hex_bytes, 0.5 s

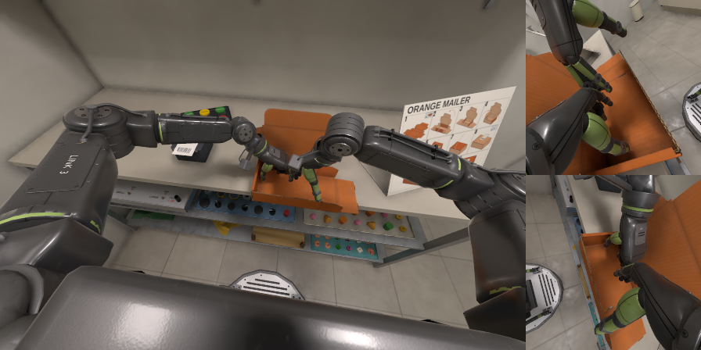R 124 442 280, 17 94 -28, -47 33 82, 96, tips 16 -10 123, 21 106 124, 2 104 125, -13 107 121, -28 104 102. L 49 506 356, 1 100 -1, -100 2 6, 55, tips 15 1 125, 15 -95 126, 6 -44 74, -10 -41 66, -21 -39 60. Base. Head 8 54. Camera 1407, 0 81 59, 100 0 0

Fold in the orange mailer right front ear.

6603B09635446E62800008007F48008008008008127FE8018008008008008008008047F48C58008008006C78008008007FF82E80E800800800800800800800800800800800800800800
